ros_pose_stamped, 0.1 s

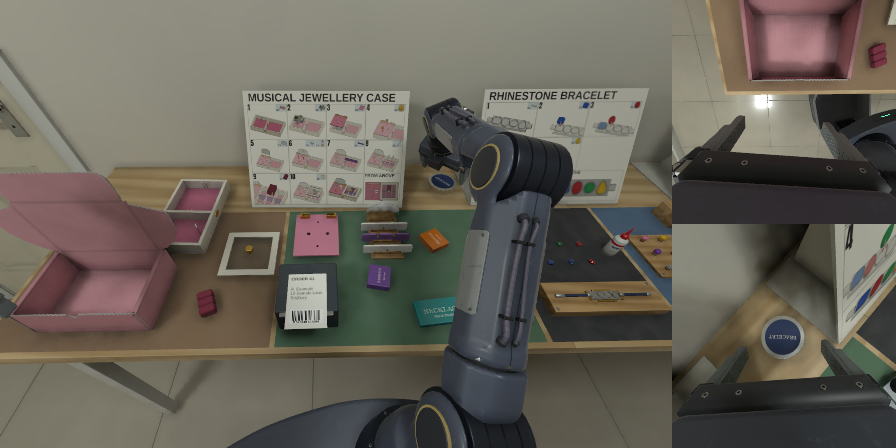R 629 -495 892, 23 -39 -89, -86 -52 0, 105. L 383 428 1030, 0 0 -100, -34 -94 0, 110. Base. Camera 49 -21 1418, 65 -18 -74, -27 -96 0
right_pose: {position: {x: 0.6286, y: -0.4946, z: 0.8918}, orientation: {x: 0.847, y: -0.478, z: 0.203, w: 0.116}}
right_gripper: {position: 0.1050}
left_pose: {position: {x: 0.3834, y: 0.4280, z: 1.0296}, orientation: {x: 0.985, y: -0.173, z: -0.001, w: 0.001}}
left_gripper: {position: 0.1100}
base: {forward: 0.0000, left: 0.0000, turn_left: 0.000}

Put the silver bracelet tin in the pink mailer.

right_pose: {position: {x: 0.6407, y: -0.5095, z: 0.8560}, orientation: {x: 0.847, y: -0.477, z: 0.206, w: 0.115}}
left_pose: {position: {x: 0.3832, y: 0.4280, z: 1.0296}, orientation: {x: 0.985, y: -0.173, z: 0.000, w: 0.001}}
